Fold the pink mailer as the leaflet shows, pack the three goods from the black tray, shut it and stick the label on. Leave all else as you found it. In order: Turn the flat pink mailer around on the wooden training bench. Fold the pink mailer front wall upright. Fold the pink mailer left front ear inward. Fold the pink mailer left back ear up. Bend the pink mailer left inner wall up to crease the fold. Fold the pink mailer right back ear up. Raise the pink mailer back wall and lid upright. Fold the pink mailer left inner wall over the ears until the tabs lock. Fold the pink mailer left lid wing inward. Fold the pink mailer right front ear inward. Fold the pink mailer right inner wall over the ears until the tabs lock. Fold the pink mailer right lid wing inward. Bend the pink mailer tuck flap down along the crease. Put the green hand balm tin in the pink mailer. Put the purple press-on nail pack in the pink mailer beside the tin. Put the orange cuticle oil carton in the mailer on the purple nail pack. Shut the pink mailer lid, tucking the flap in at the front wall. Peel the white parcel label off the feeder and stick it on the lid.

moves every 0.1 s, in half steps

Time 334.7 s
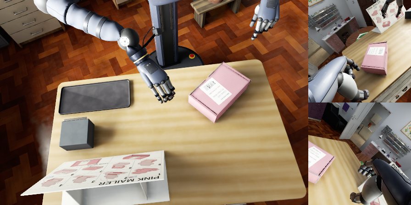C563 R492684355516597480560474425060t515509624i521584625m504585625r487585622l472587609e399627417 L582683417481598494513508599040t515491624i515416625m506457574r490460566l478461559e633683498

hold
hold
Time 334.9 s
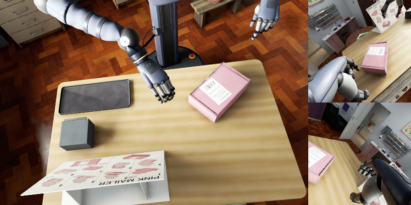C563 R492684355516597480560474425060t515509624i521584625m504585625r487585622l472587609e399627417 L582683417481598494513508599040t515491624i515416625m506457574r490460566l478461559e633683498

done
